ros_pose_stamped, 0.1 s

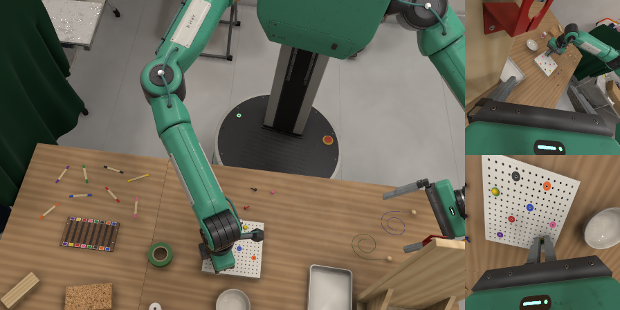R 748 -74 33, 1 -2 -100, 81 58 0, 9. L 629 290 281, 30 -75 -59, -67 -61 43, 110. Camera 1080 -4 1156, -49 -9 -87, -28 96 6
right_pose: {position: {x: 0.7483, y: -0.0736, z: 0.0334}, orientation: {x: 0.456, y: 0.890, z: -0.006, w: 0.008}}
right_gripper: {position: 0.0090}
left_pose: {position: {x: 0.6286, y: 0.2904, z: 0.2812}, orientation: {x: 0.849, y: -0.275, z: 0.287, w: 0.347}}
left_gripper: {position: 0.1100}

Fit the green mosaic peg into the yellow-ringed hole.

right_pose: {position: {x: 0.7489, y: -0.0746, z: 0.0293}, orientation: {x: 0.456, y: 0.890, z: 0.000, w: -0.003}}
right_gripper: {position: 0.0075}
left_pose: {position: {x: 0.6288, y: 0.2905, z: 0.2811}, orientation: {x: 0.849, y: -0.275, z: 0.287, w: 0.347}}
